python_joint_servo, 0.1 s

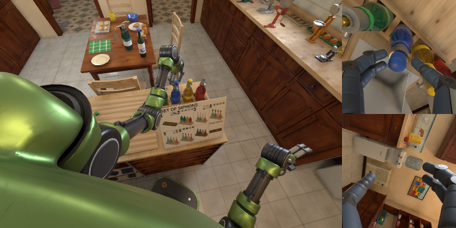R joints 9 -7 121 -34 -92 20, 513 -438 249, 64 -73 -24, 42 7 91, 80, tips 0 -49 145, 12 47 146, -12 48 146. L joints 10 35 83 19 -87 157, 688 288 253, -9 -3 -100, 94 -33 -7, 41, tips 0 30 145, 12 -28 146, -12 -29 147. Torso joints 743. Base. Camera 96 31 885, 47 24 -85, 45 -89 0
right.servo_j([0.154, -0.118, 2.119, -0.600, -1.605, 0.347])
right.gripper.move(0.080)
right.move_thumb(0.000, -0.049, 0.145)
right.move_index(0.012, 0.047, 0.146)
right.move_middle(-0.012, 0.048, 0.146)
left.servo_j([0.173, 0.619, 1.450, 0.331, -1.527, 2.735])
left.gripper.move(0.041)
left.move_thumb(0.000, 0.030, 0.145)
left.move_index(0.012, -0.028, 0.146)
left.move_middle(-0.012, -0.029, 0.147)
torso.move(0.743)
base.move(0.000, 0.000, 0.000)

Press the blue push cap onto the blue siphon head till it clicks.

right.move_thumb(0.000, -0.050, 0.145)
right.move_index(0.012, 0.048, 0.146)
right.move_middle(-0.012, 0.049, 0.146)
left.servo_j([0.173, 0.622, 1.463, 0.331, -1.542, 2.739])
left.gripper.move(0.042)
left.move_index(0.012, -0.029, 0.147)
